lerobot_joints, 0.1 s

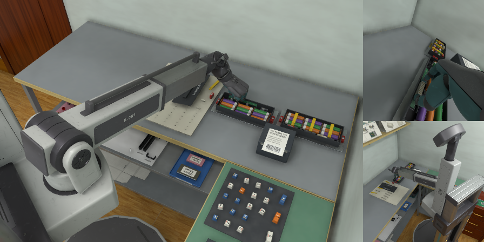R joints -13 77 224 -38 -64 95, 811 84 41, 17 9 -98, 43 -90 -1, 15, tips 15 20 122, 15 67 123, 7 33 73, -8 29 66, -17 31 58. Torso joints 692. Base. Camera -8 -618 1030, 40 55 -73, 80 -60 -2
{"j1.pos": -13.4, "j2.pos": 77.2, "j3.pos": 223.5, "j4.pos": -37.7, "j5.pos": -63.9, "j6.pos": 94.6, "grip.pos": 16, "thumb_x.pos": 15.0, "thumb_y.pos": 20.0, "thumb_z.pos": 122.1, "index_x.pos": 15.2, "index_y.pos": 66.6, "index_z.pos": 122.8, "middle_x.pos": 6.9, "middle_y.pos": 32.6, "middle_z.pos": 72.8, "ring_x.pos": -7.7, "ring_y.pos": 29.0, "ring_z.pos": 66.3, "little_x.pos": -16.6, "little_y.pos": 30.5, "little_z.pos": 58.4, "t1.pos": 691.9, "forward.pos": 0.0, "left.pos": 0.0, "turn_left.pos": 0.0}

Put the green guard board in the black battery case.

{"j1.pos": -13.5, "j2.pos": 77.4, "j3.pos": 228.8, "j4.pos": -37.6, "j5.pos": -65.4, "j6.pos": 93.6, "grip.pos": 0, "thumb_x.pos": 16.9, "thumb_y.pos": 28.9, "thumb_z.pos": 120.6, "index_x.pos": 15.9, "index_y.pos": 59.3, "index_z.pos": 121.8, "middle_x.pos": 6.8, "middle_y.pos": 32.5, "middle_z.pos": 72.5, "ring_x.pos": -7.9, "ring_y.pos": 29.1, "ring_z.pos": 64.6, "little_x.pos": -15.8, "little_y.pos": 30.6, "little_z.pos": 59.3, "t1.pos": 691.9, "forward.pos": -0.1, "left.pos": -0.1, "turn_left.pos": 0.0}
